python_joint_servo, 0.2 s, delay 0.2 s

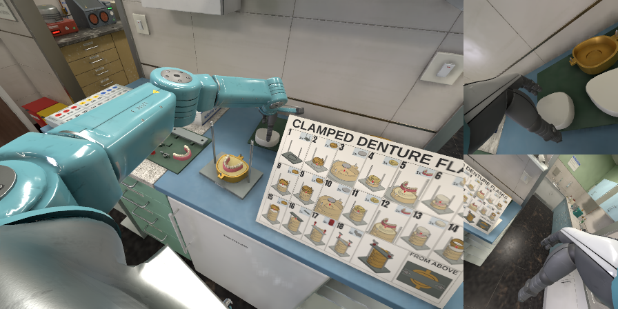R joints 79 109 -20 113 112 -100 15, 251 -468 434, 0 0 -100, 100 1 0, 96, tips 15 -12 123, 21 106 124, 4 106 125. L joints 88 32 -101 54 58 -60 74, 667 347 65, -1 -1 -100, -80 -60 1, 93, tips 15 7 124, 24 -101 126, 7 -101 125. Torso joints 378. Base. Head 40 44. Camera 108 53 528, 55 46 -70, 64 -77 0
right.servo_j([1.371, 1.906, -0.354, 1.964, 1.950, -1.752, 0.258])
right.gripper.move(0.096)
right.move_thumb(0.015, -0.012, 0.123)
right.move_index(0.021, 0.106, 0.124)
right.move_middle(0.004, 0.106, 0.125)
left.servo_j([1.533, 0.554, -1.763, 0.951, 1.005, -1.049, 1.298])
left.gripper.move(0.093)
left.move_thumb(0.015, 0.007, 0.124)
left.move_index(0.024, -0.101, 0.126)
left.move_middle(0.007, -0.101, 0.125)
torso.move(0.378)
base.move(0.000, 0.000, 0.000)
head.move(0.699, 0.769)

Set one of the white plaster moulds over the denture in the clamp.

right.servo_j([1.367, 1.904, -0.348, 1.961, 1.949, -1.755, 0.259])
left.servo_j([1.535, 0.546, -1.808, 0.937, 1.023, -1.017, 1.312])
left.move_index(0.024, -0.100, 0.126)
torso.move(0.377)
